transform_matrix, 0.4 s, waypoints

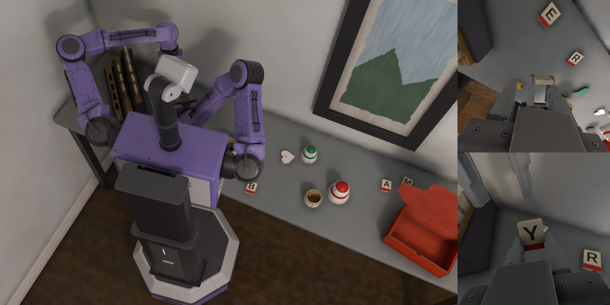R 416 97 128, 81 43 -41, 46 -89 -3, 35. L 441 135 205, -19 -11 -98, 38 -93 3, 52. Base. Camera -561 -323 1595, 47 10 -88, 25 -97 2
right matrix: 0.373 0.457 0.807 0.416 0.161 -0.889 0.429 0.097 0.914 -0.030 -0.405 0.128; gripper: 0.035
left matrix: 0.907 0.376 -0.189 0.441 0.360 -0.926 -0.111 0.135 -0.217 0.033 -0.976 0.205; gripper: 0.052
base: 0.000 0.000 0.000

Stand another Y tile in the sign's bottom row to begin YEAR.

right matrix: 0.299 0.498 0.814 0.418 0.170 -0.867 0.468 0.103 0.939 -0.002 -0.344 0.131; gripper: 0.025
left matrix: 0.838 0.498 -0.222 0.441 0.482 -0.867 -0.127 0.115 -0.256 -0.001 -0.967 0.189
